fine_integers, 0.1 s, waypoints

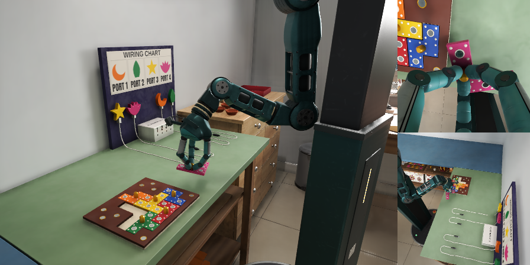R 234 249 83, 7 9 -99, -8 -99 -10, 6, tips 0 -11 151, 10 6 152, -10 6 152. Base. Camera -333 734 444, 70 -64 -33, -67 -74 0
23393,24887,8284,-30426,1269,-1052,594,0,-1082,15112,961,555,15162,-1030,595,15202,0,0,0

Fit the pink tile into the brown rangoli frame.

23256,28060,11036,-28616,-952,-2664,3044,0,1567,13348,-2411,-1329,12195,2424,-1379,12064,15,0,2
